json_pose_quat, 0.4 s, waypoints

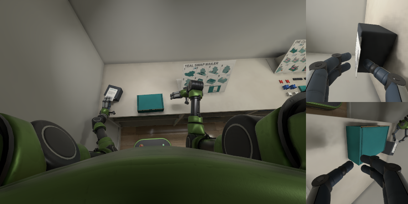R 471 -185 141, 9 68 -72, -11 73 67, 13, tips 0 -16 146, 12 15 147, -12 15 147. L 508 346 77, 99 -13 -5, -5 1 -100, 24, tips 0 21 146, 12 -20 146, -12 -20 147. Base. Camera 90 -3 978, 39 -2 -92, -6 -100 0
{"right": {"position": [0.471, -0.185, 0.141], "rotation": [0.064, -0.034, 0.928, 0.366], "gripper": 0.013, "thumb": [0.000, -0.016, 0.146], "index": [0.012, 0.015, 0.147], "middle": [-0.012, 0.015, 0.147]}, "left": {"position": [0.508, 0.346, 0.077], "rotation": [0.453, -0.478, 0.545, -0.519], "gripper": 0.024, "thumb": [0.000, 0.021, 0.146], "index": [0.012, -0.020, 0.146], "middle": [-0.012, -0.020, 0.147]}, "base": [0.000, 0.000, 0.000]}

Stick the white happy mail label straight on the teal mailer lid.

{"right": {"gripper": 0.014}, "left": {"position": [0.510, 0.345, 0.077], "rotation": [0.452, -0.478, 0.545, -0.519], "gripper": 0.014, "thumb": [0.000, 0.016, 0.146], "index": [0.012, -0.015, 0.146], "middle": [-0.012, -0.015, 0.147]}}
